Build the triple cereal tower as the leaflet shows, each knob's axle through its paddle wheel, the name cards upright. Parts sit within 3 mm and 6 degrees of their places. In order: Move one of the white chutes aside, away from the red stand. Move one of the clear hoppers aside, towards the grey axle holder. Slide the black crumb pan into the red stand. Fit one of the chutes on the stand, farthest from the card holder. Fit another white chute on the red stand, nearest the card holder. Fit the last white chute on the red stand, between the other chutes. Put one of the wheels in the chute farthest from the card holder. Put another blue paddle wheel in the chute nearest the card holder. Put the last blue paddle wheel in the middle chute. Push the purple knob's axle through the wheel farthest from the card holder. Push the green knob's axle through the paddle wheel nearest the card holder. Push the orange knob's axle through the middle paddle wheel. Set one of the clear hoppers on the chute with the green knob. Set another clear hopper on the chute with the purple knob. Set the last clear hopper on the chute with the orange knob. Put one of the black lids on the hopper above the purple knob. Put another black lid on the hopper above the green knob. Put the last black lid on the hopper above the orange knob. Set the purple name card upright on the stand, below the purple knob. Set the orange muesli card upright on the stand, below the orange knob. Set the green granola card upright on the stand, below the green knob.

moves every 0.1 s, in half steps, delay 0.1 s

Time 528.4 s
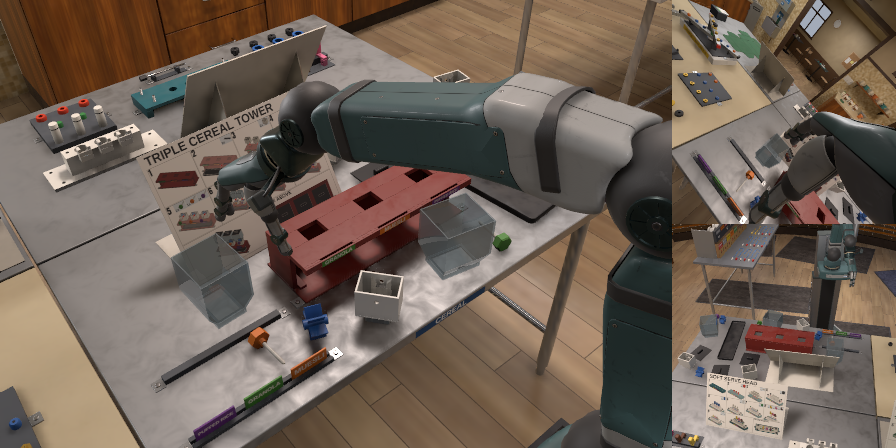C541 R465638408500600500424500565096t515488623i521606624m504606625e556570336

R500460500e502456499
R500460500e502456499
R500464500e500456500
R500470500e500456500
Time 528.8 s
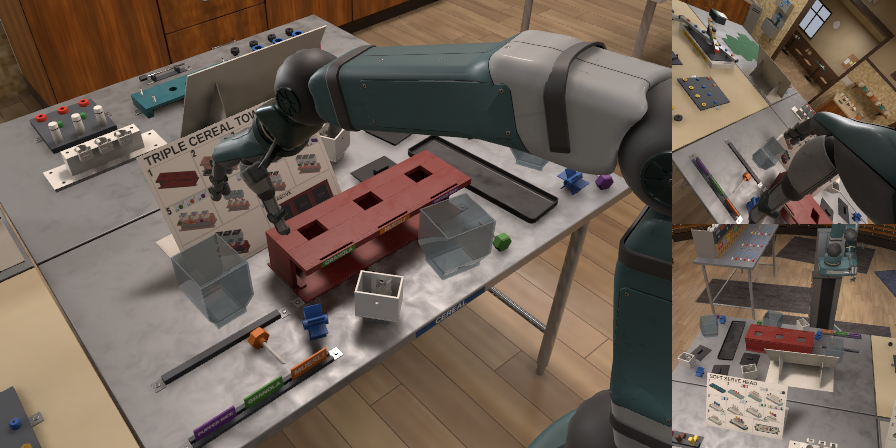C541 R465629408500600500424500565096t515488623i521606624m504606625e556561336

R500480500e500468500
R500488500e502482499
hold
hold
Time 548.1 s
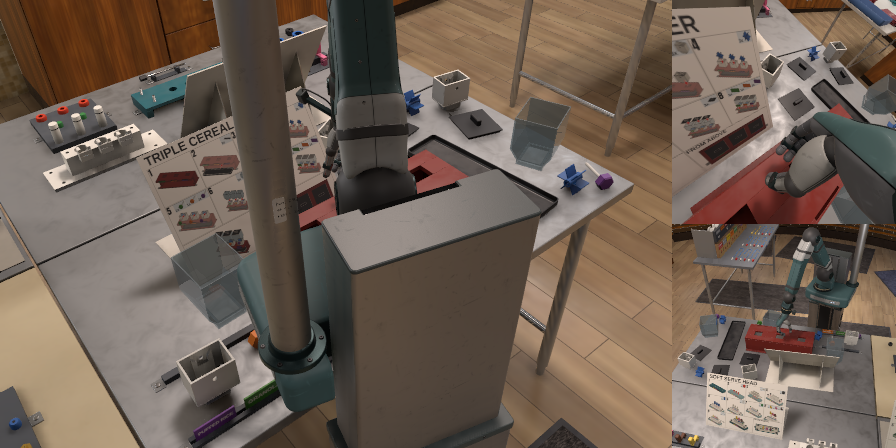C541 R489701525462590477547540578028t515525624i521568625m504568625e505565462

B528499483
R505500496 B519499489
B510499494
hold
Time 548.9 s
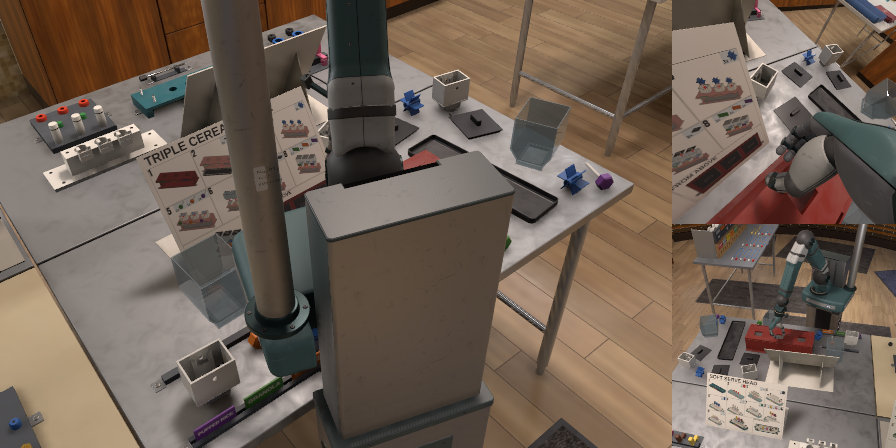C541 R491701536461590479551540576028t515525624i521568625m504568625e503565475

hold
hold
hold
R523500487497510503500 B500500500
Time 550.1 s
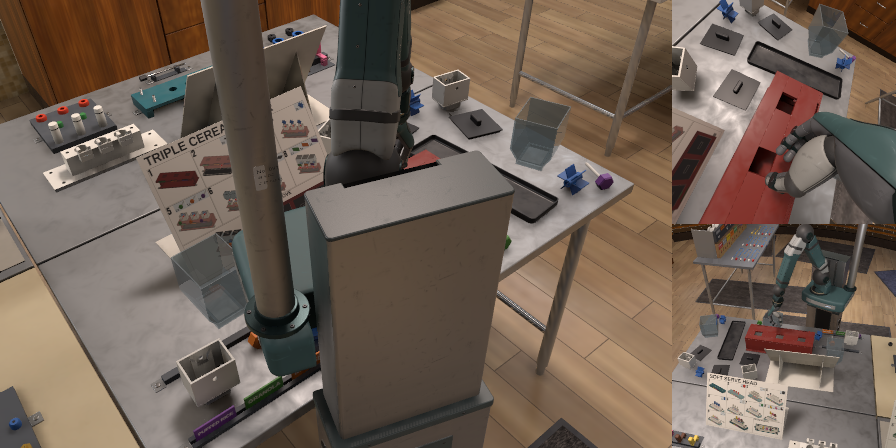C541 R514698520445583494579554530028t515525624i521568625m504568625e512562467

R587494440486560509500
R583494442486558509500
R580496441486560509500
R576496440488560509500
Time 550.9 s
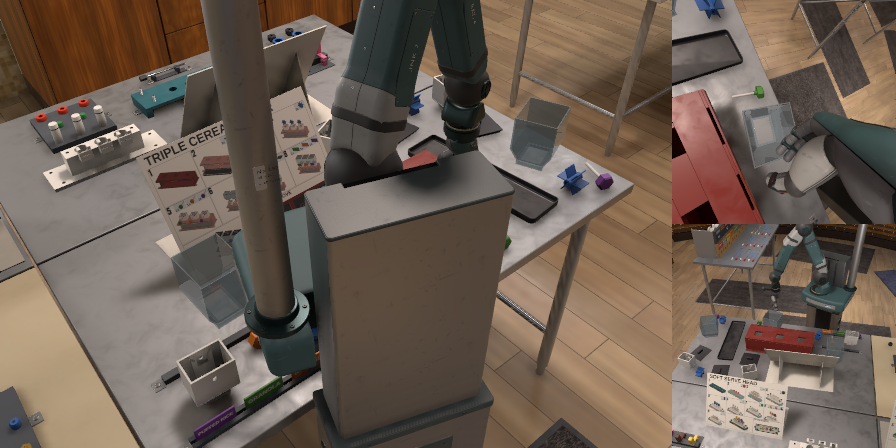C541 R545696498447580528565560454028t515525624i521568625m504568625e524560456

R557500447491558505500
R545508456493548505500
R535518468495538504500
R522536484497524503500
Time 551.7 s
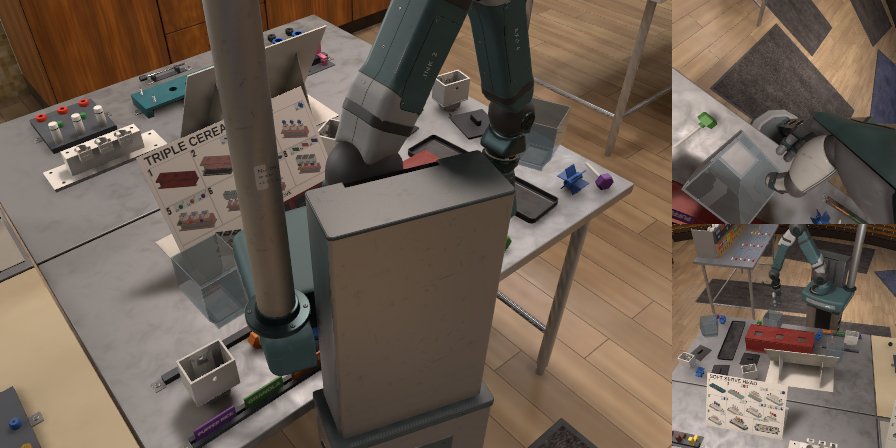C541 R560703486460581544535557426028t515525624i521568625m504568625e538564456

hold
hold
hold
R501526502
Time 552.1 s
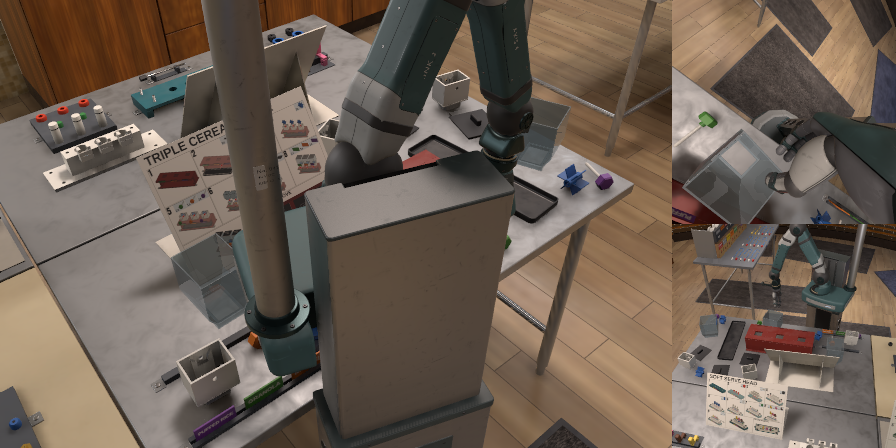C541 R559703486460581544535557426028t515525624i521568625m504568625e538564456

R500548504
R500558506
R500554506
R499544503
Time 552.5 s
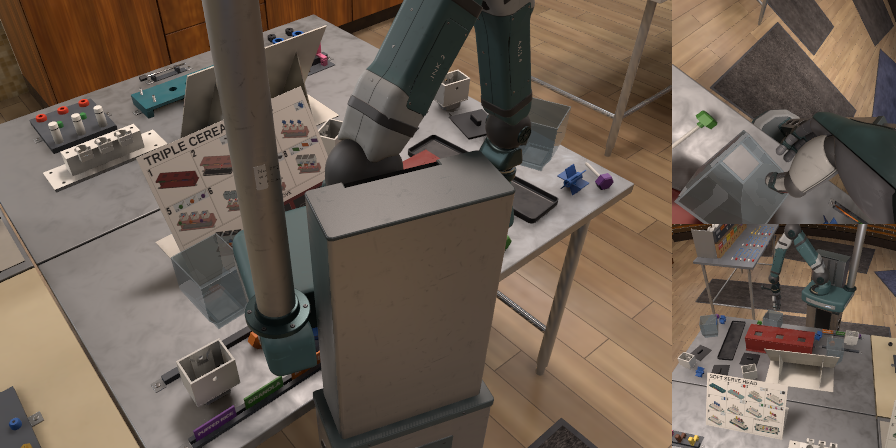C541 R560712487460581543535557426028t515525624i521568625m504568625e543568461

R498532501
R499524503
R499522503
R498516501
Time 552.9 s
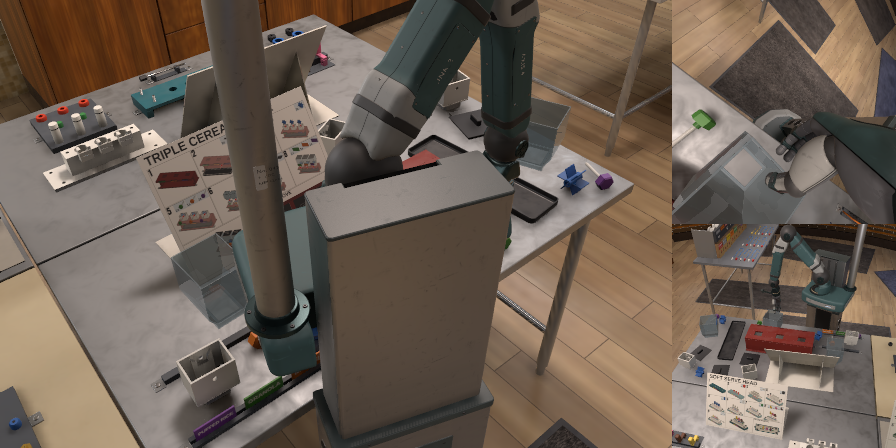C541 R560718487460581544535557426028t515525624i521568625m504568625e548574465

hold
hold
hold
hold
R499502503501498502500
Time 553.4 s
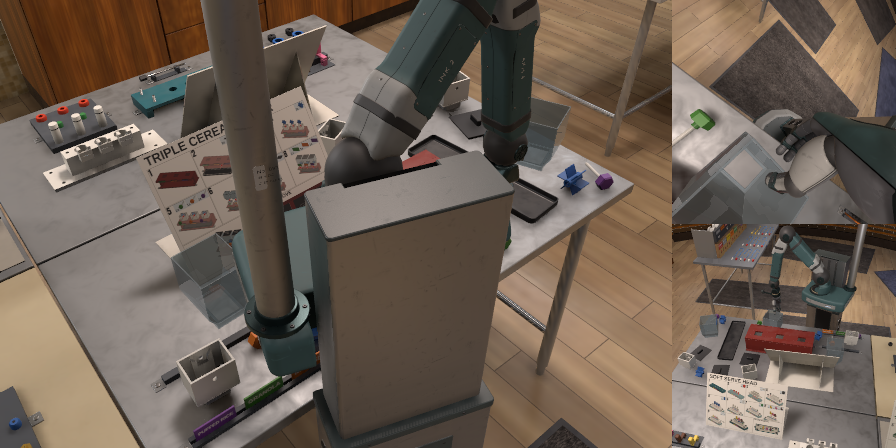C541 R560719487460581544535557426028t515525624i521568625m504568625e550575466

Rt500505500i500495500m500496500
hold
Rt500505500i500495500m500496500
Rt500504500i500495500m500496500
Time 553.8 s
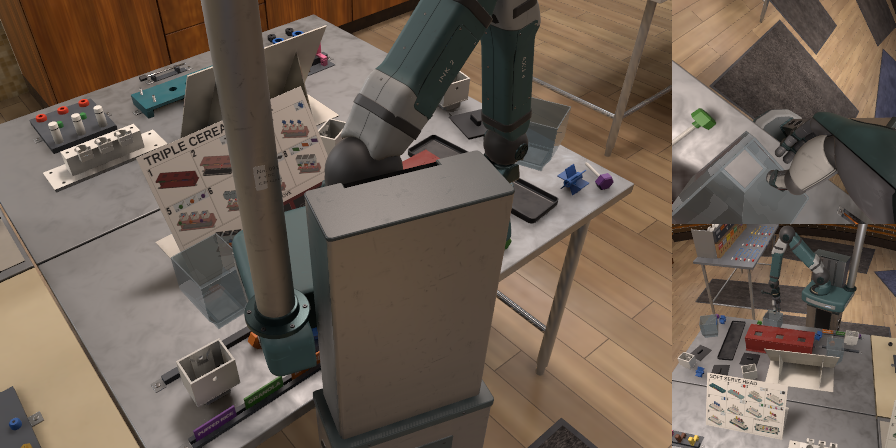C541 R560719487459581543536557426020t515529624i521564625m504565625e550575466

Rt500504500i500495500m500496500
Rt500504500i500495500m500496500
Rt500504500i500494500m500495500
Rt500499500i500494500m500495500
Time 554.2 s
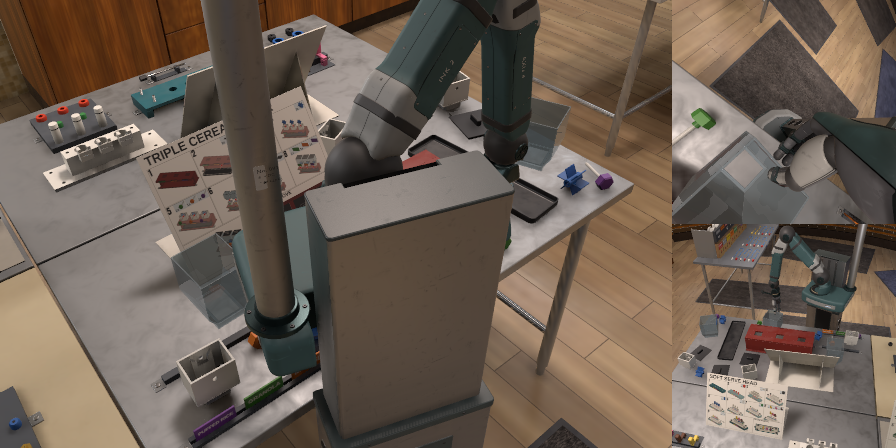C541 R560719487459581543536557426011t515533625i521558626m504560625e550575466

Ri500499500m500495500
Rm500495500
Rm500495500
Rt500502499i500498499m501500500
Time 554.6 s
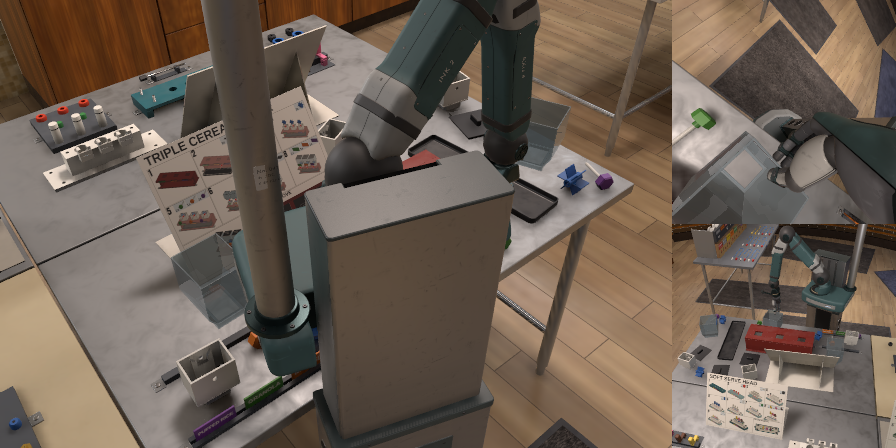C541 R559719487459581543536557426009t515532625i521557626m504554625e550575466

Rt501510498i500493498m501499499
Rt501518495i499488496m500496498
Rt502521492i499486494m500493496
Rt501518493i499486494
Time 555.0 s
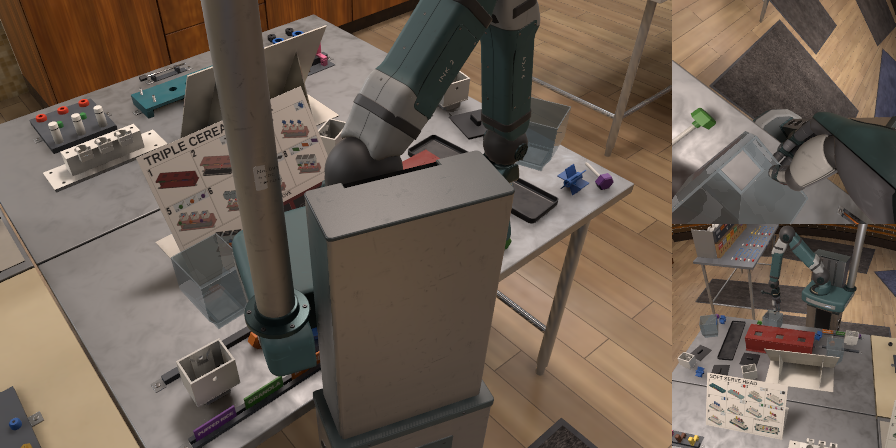C541 R559719487459581543536557426002t516537623i521555625m504553625e550575466

R499488498i499484494m501493497
R499466498i499485494m501494497
R499450498
R501446497t501516494
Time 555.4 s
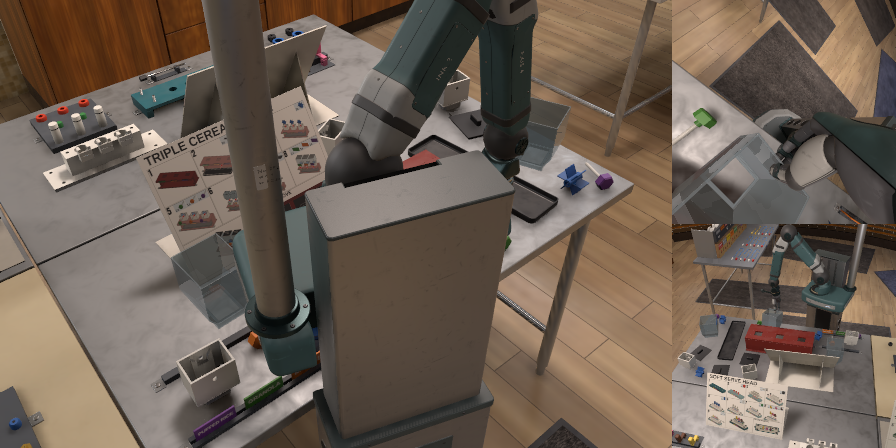C541 R559715487459581543536557426000t516538623i521553625m505552624e548573464

R501458497
hold
R502496499
hold
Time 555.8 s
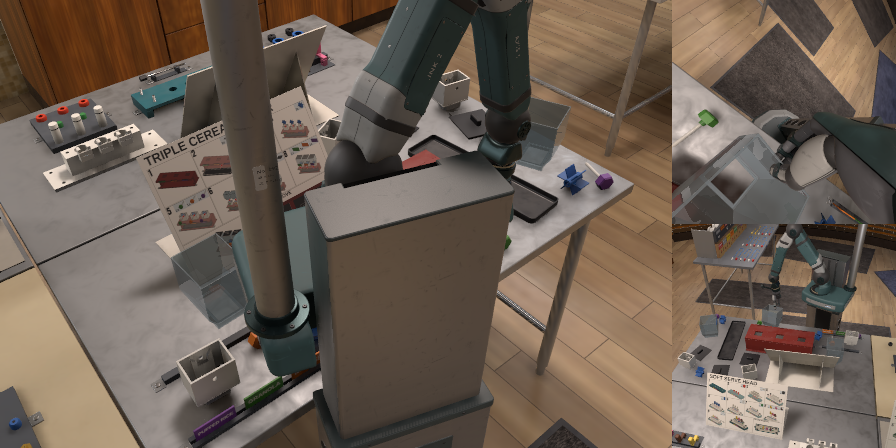C541 R559708487459581543536557426000t516538623i521553625m505552624e541567460

hold
R493466492503492503500
R485434488502480506500
R474420493503470508500
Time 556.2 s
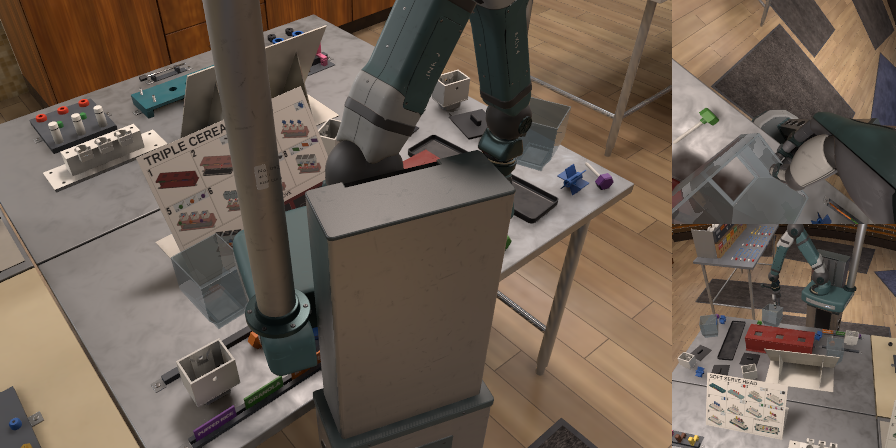C541 R558704487457580542538558428000t516538623i521553625m505552624e540566458

R465430502503464508500
R459444511503462508500
R457456511501460508500
R457466511501460508500
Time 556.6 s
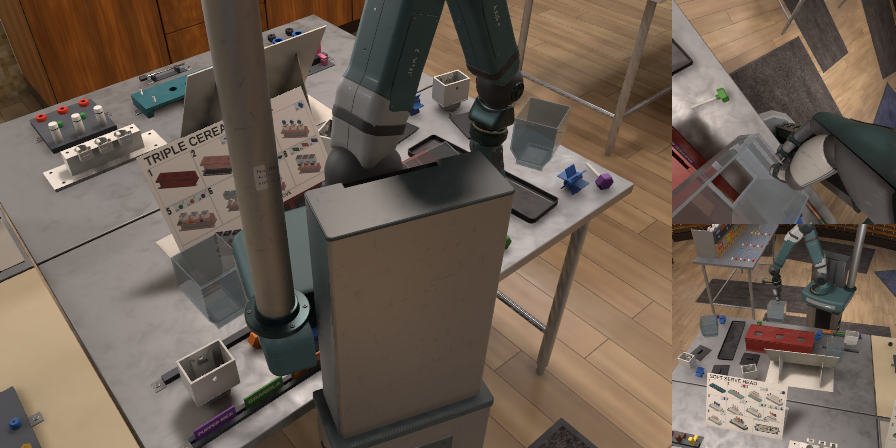C541 R550690488445578530552560439000t516538623i521553625m505552624e526558450

R457472511502460506500
R455476512502460506500
R455480510500460506500
R456484508500462506500
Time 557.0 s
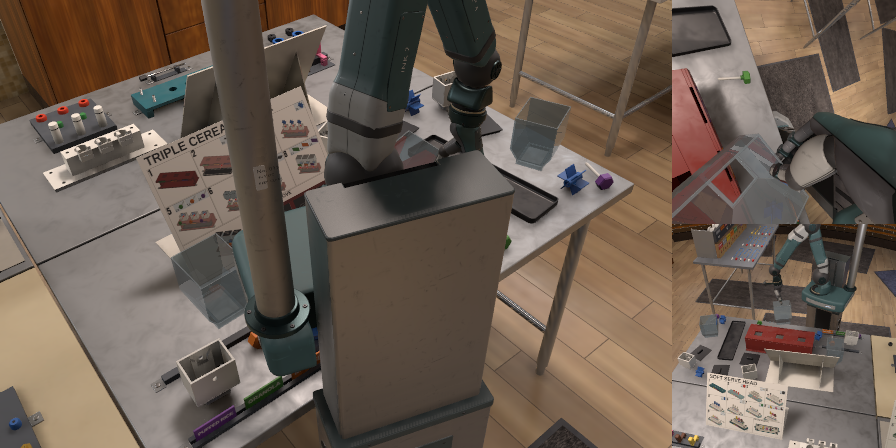C541 R539684491436576513565562456000t516538623i521553625m505552624e519556447

R458486507502460506500
R458488507502460506500
R455490506502460506500
R455494506502460506500
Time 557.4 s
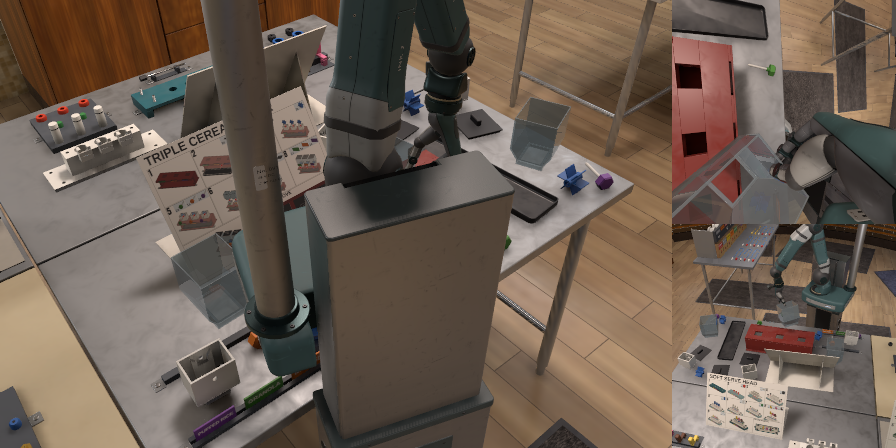C541 R528681493433574494573564476000t516538623i521553625m505552624e514555446

R457494505502460506500
R459496504502462506500
R458496503502462506500
R456496503502460506500
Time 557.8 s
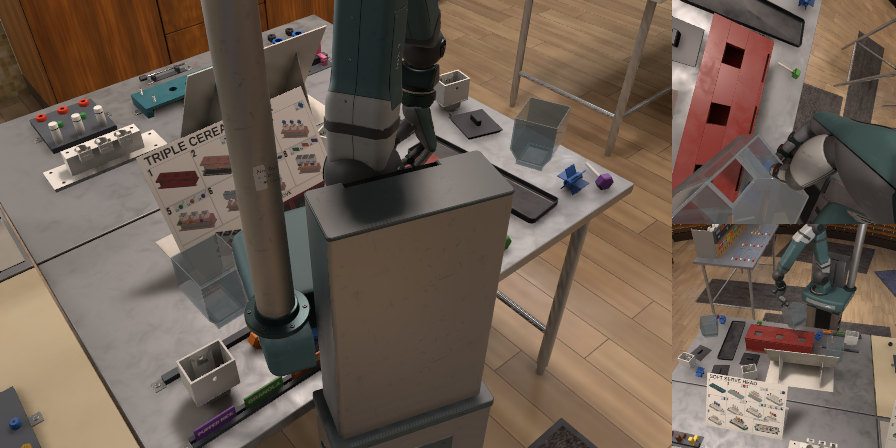C541 R517680495435572476575566498000t516538623i521553625m505552624e511555446

R456496503502460506500
R456496501502460506500
R458498501504462505500
R458498501504462505500
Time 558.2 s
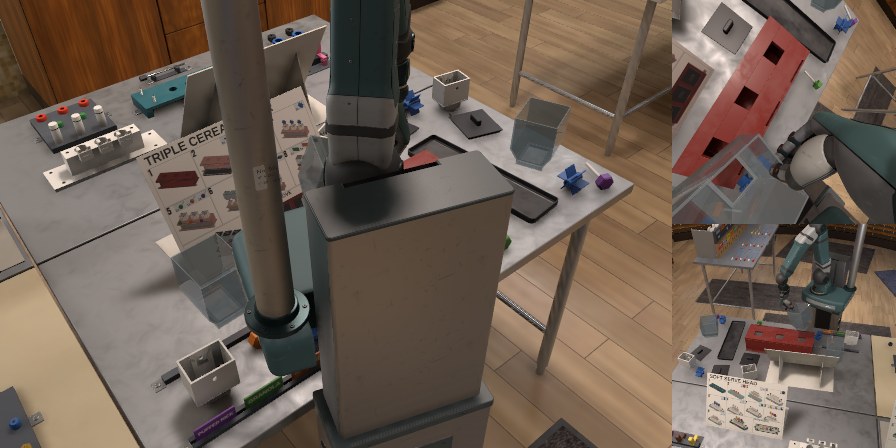C541 R506679495443571459571568519000t516538623i521553625m505552624e508555446

R457498499504462505500
R457498499504460505500
R454498498504460505500
R454496498504460505500
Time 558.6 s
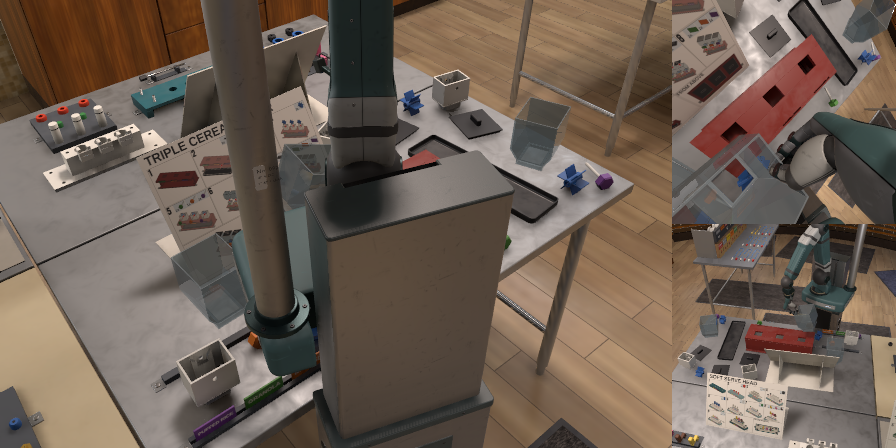C541 R495678495455571446561569540000t516538623i521553625m505552624e505555445

R454496498503462503500
R456498497504462505500t502516494m499496498
R456498495504460505500
R453498494504460505500
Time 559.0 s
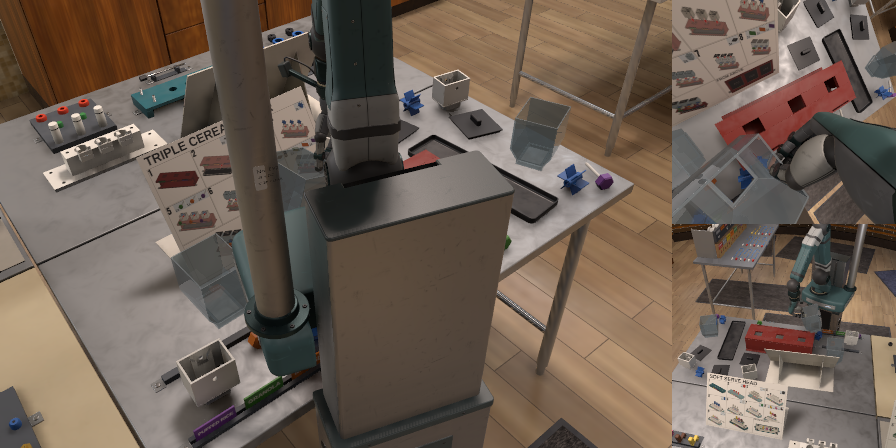C541 R484678494469572438546569557000t516538623i521553625m504552624e503555445

R452496492504462505500
R452496492504462505500
R454496491504462505500
R452498490504462505500
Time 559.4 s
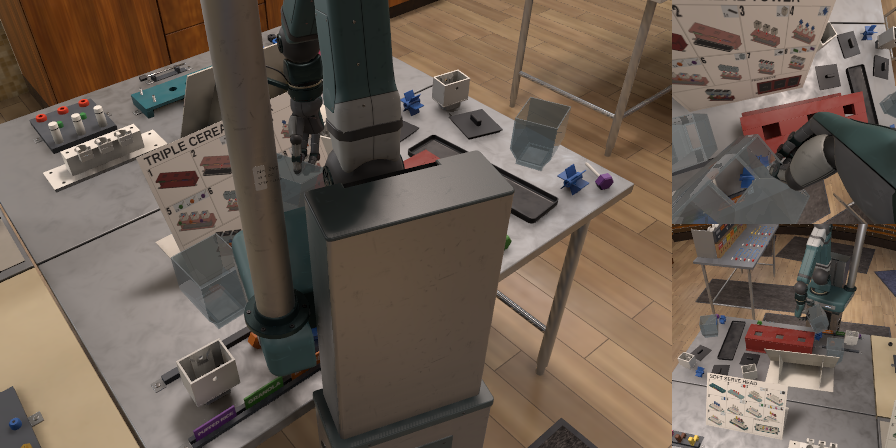C541 R474677492486573433526568569000t516538623i521553625m504552624e500555444

R451498488504462505500
R450498486506460504500
R450498484506460504500t501515495i499485493
R448498485504462505500
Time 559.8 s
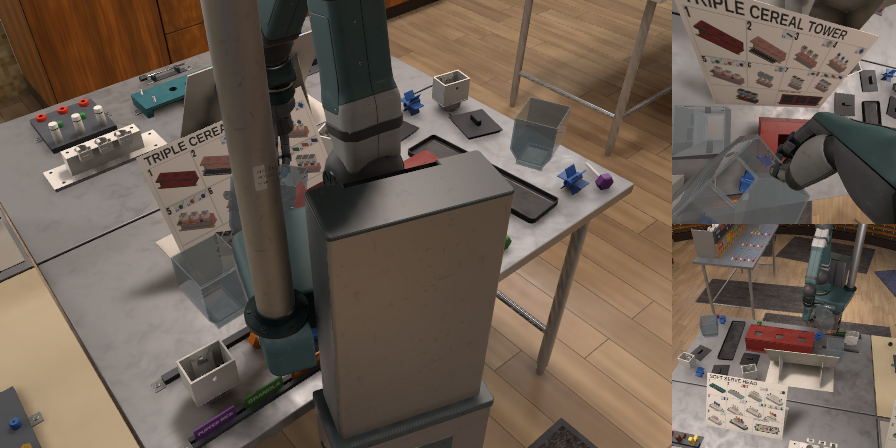C541 R463676490502575434503566575000t516538623i521553625m504552624e498555444

R447498483503462503500
R446498481503462503500
R447498479506460504500
R447498477506460504500
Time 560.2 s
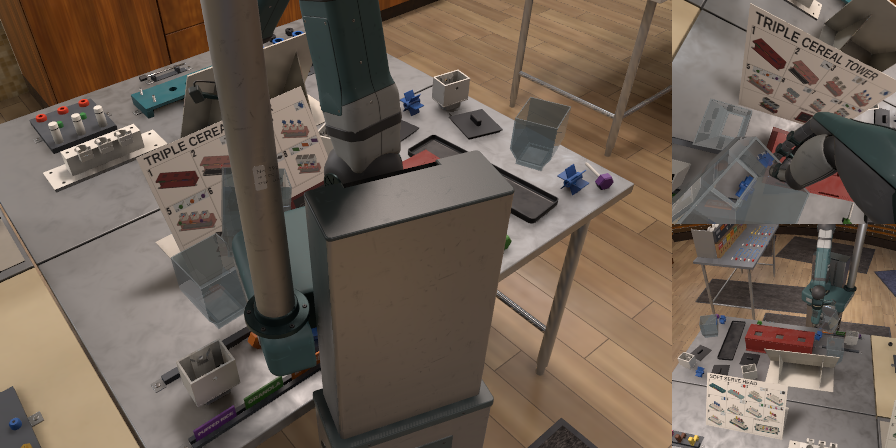C541 R452676486518577439480564574000t516537624i523552625m504552624e495555444

R445498473505462502500
R443498472505462502500
R442498470505462502500
R443500468505462502500
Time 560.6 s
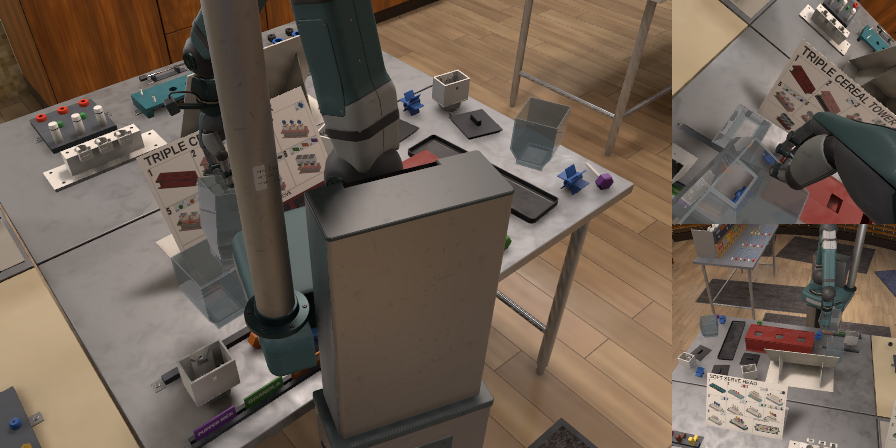C541 R441675481532580448458561568000t516537624i523551625m504552624e491556444

R443500466506462504500
R442498464506460504500
R441498460506460504500
R439500456505462502500
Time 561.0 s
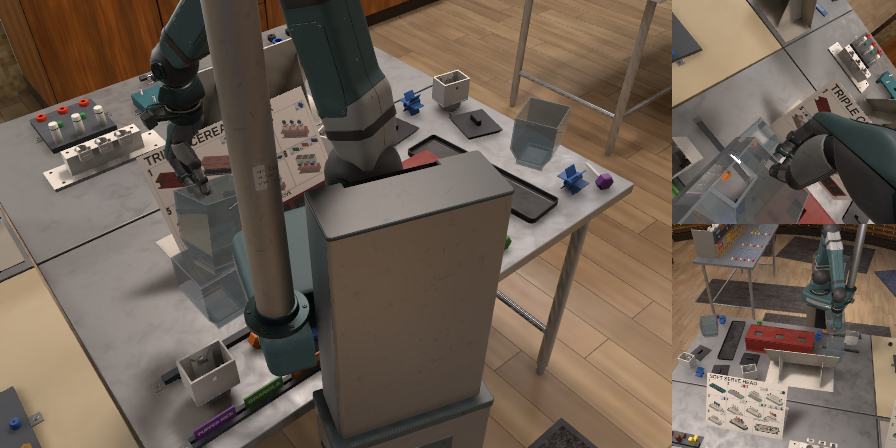C541 R430675475542582461439557554000t516537624i523551625m504552624e487556443

R438500454505462502500t502517494
R438500453506462504500
R439500450506462504500
R440500447506462504500
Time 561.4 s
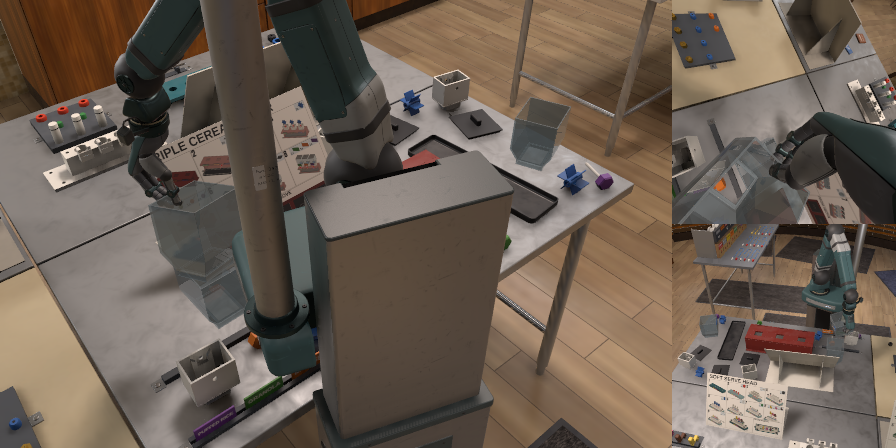C541 R418675468548584475424554537000t516537624i523551625m504552624e481558442

R439504446506462504500
R441506443508462505500
R443510442508462505500
R445514443508462505500
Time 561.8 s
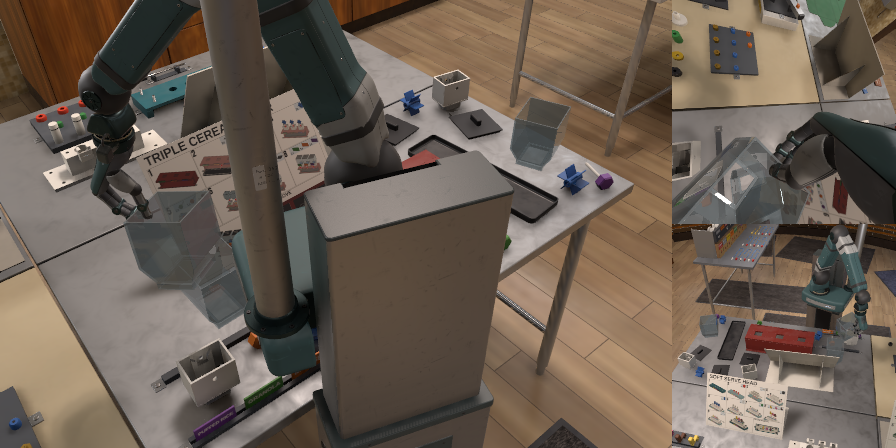C541 R406676460549587492414550515000t516537624i523551625m504552624e474560441

R447520443508462505500
R451526443509462507500
R456534444509462507500
R462542448510464509500
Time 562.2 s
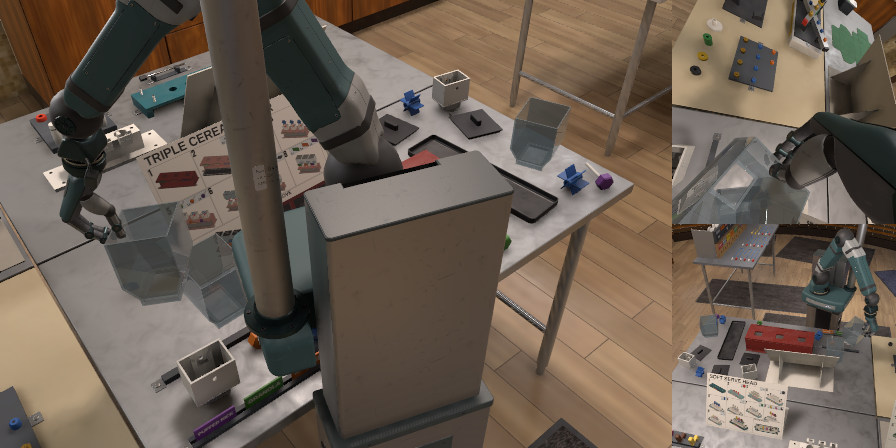C541 R395680451544589508411545492000t516537624i523551625m504552624e467563438

R463552452510464509500
R468562454512464508500
R473572455512464508500
R479584461512468508500
